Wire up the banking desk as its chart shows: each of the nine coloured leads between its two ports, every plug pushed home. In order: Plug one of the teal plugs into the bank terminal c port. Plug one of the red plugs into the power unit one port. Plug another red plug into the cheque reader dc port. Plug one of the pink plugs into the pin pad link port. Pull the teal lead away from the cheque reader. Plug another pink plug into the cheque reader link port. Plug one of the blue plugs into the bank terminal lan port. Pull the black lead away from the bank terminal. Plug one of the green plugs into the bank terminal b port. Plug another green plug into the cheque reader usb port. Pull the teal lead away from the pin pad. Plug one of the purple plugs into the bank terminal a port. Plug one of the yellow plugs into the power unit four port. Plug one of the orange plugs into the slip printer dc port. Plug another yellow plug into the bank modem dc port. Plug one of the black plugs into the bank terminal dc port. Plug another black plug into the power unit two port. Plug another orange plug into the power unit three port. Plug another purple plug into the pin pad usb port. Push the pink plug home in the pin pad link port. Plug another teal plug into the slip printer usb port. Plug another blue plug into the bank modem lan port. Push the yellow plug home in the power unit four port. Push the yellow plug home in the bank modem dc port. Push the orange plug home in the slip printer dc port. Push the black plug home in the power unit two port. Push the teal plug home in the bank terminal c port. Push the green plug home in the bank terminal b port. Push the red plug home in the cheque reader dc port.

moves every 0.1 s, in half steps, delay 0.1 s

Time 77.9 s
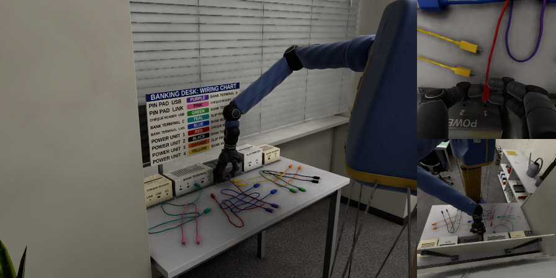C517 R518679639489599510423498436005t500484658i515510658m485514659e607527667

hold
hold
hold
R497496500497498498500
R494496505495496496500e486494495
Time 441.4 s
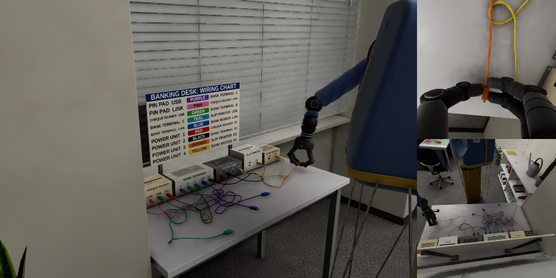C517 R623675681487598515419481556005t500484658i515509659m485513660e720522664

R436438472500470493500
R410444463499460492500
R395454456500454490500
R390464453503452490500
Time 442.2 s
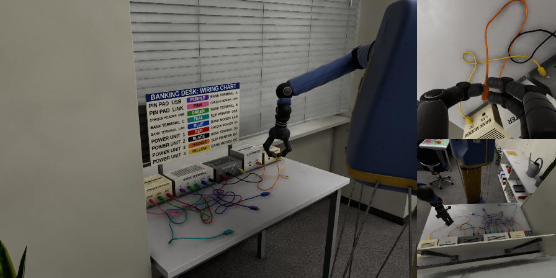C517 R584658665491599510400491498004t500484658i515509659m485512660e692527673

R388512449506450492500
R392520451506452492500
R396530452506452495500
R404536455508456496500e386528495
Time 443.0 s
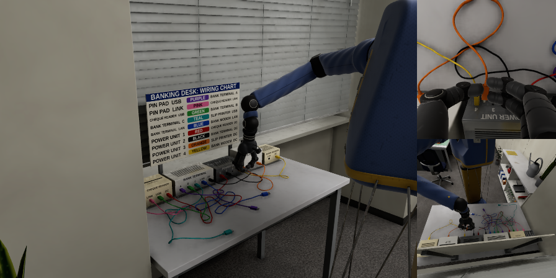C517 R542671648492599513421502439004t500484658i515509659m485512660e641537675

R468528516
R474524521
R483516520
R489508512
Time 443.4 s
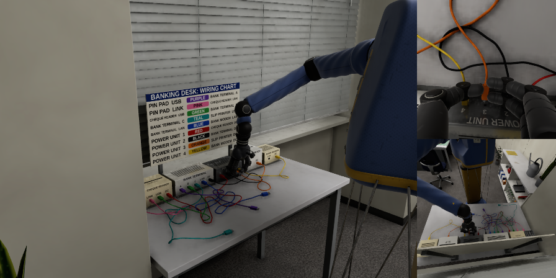C517 R535678652492599513424502435004t500483658i515509659m485512660e633541673

hold
hold
hold
hold
hold
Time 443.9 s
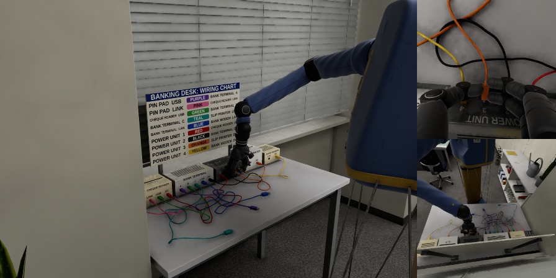C517 R534678653491599513424502435004t500483658i515509659m485512660e633542673

R500502500495498496500
R496502502492496494500
R495502504490496493500
R494502505492498494500
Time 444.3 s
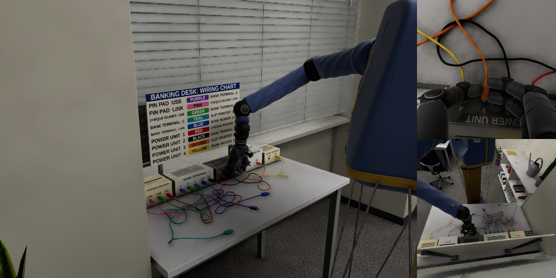C517 R534678653493599509425501434004t500483658i515509659m485512660e633542673

R490504510495498496500
R489504512
R490506513
R488504516
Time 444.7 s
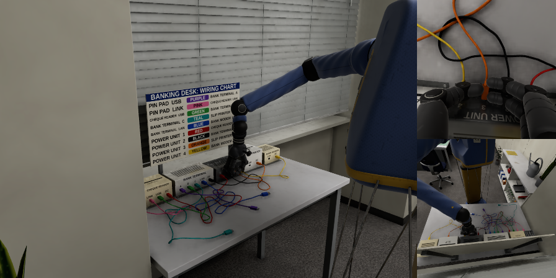C517 R533678655495600506426500433004t500483658i515509659m485512660e631542673

R487506518
R487506518
R489506514
hold
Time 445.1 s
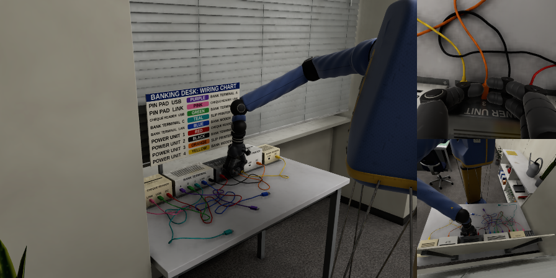C517 R531677656494600506426500432004t500483659i515509659m485512660e630542672

hold
R494506508t500514492i500491495m500489495
R496504505t500506496i500499498m500497498
R499502502t500498500i500508500m500506500
R500500500t500494501i500511501m500509500
Ri500512502m500509501
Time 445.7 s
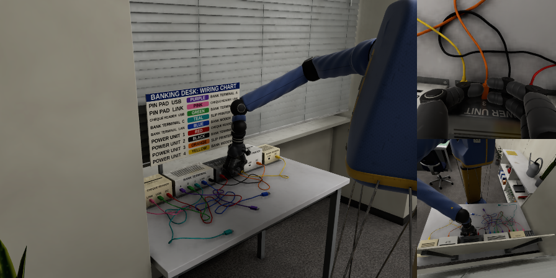C517 R532677656494600506426500433006t500483658i515510659m485513659e631542673

R500498497t500494501i500507501m500509501
R501490496t500494501m500509502
R504480491500500500500m500508503e499488502
R514466478500494500500m500506502
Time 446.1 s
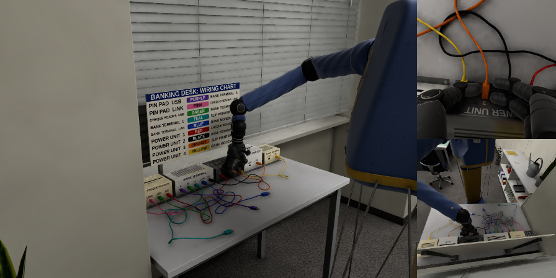C517 R531677656495600506426500433020t500478659i515521660m485520659e630541673

R522456464500484500500t500499500i500502500
R523454452501464498500m500499500
R516452445501446498500m500498499
R510454443501434498500t500501500
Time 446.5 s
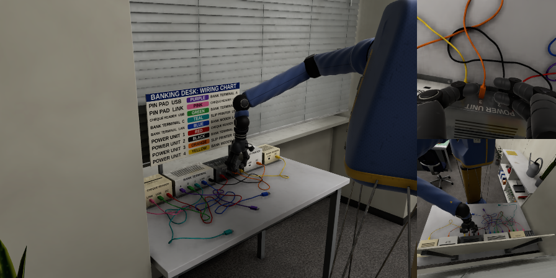C517 R535669650494600506436501423026t500475659i515522660m485525661e634537674

R510460443501430498500e505478504
R509464444501430498500e500476503
R509466444501430498500e500478503
R510468443498430499500
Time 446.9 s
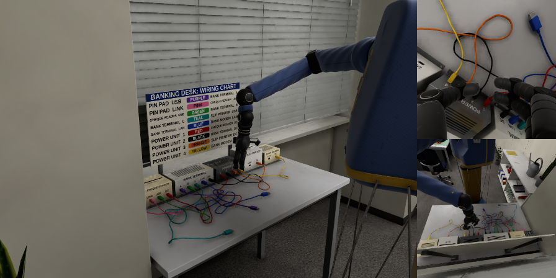C517 R537661638492600504481502402025t500476659i515523660m485524660e635532675

R513470442498430499500
R510470443500430500500
R509472444502430501500e493484500
R509474444500430500500
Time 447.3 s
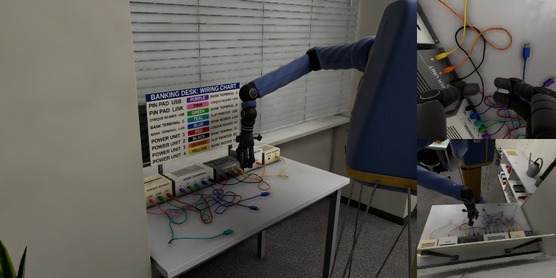C517 R539655626491600499533502406025t500476659i515523660m485523660e635528675

R510474443500430500500
R510476443500430500500
R511476446500432500500e481488496
R510478443500430500500e480484497
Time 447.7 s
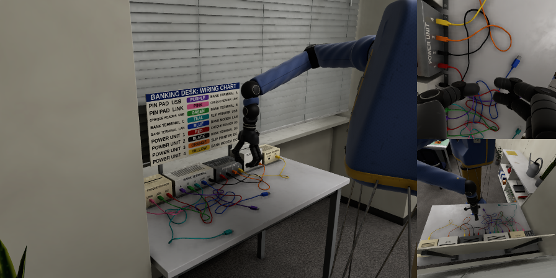C517 R541650615492600495576503435025t500476659i515523660m485523660e632525675

R509480442500430500500e474488495
R510482443500430500500e470488493
R509480444500430500500
R509480444498430499500
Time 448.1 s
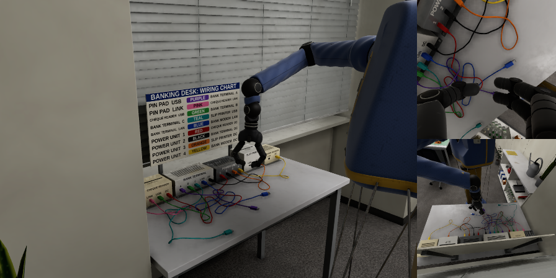C517 R543646603495600492598504482025t500476659i515523660m485523660e626522674

R510488443498430499500
R509486442499430502500
R510488443500430500500e460488487
R510488443498430499500e449488484
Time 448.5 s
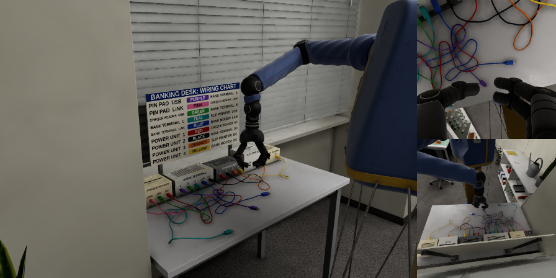C517 R545643591499599490594504534025t500476659i515523660m485523660e617520671

R508490443498432499500e450492483
R510496447500436500500e452496481
R509498452500440500500
R508502459498450499500
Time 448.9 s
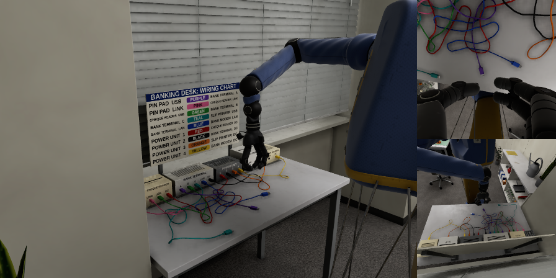C517 R547641580505599490565504576025t500476659i515523660m485523660e605518667

R508504466498462499500
R505502476500474500500
R504500485500486500500
R502498491500494500500
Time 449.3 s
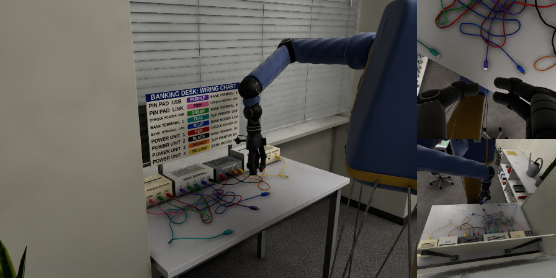C517 R549642573508599492539505592025t500476659i515523660m485523660e598518663

hold
hold
hold
R500502497e505502504
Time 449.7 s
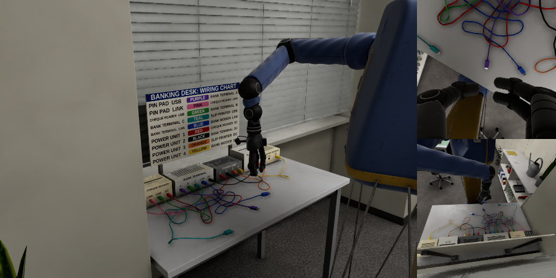C517 R549642572508599492537505593025t500476659i515523660m485523660e597518663

R500512497e505514504
R502524497e506528505
R501536498e508540503
R501550498e506552502
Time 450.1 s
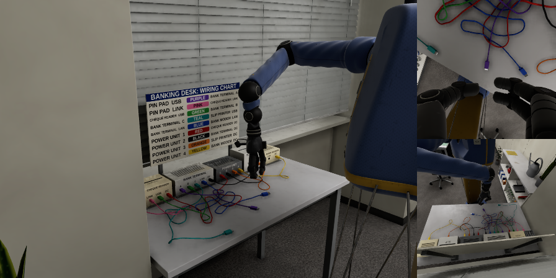C517 R549646572508599492537505593025t500476659i515523660m485523660e597521663

R500556497e505556504
R501548496e503550502
R501542496e506546502
R502544497e508548503
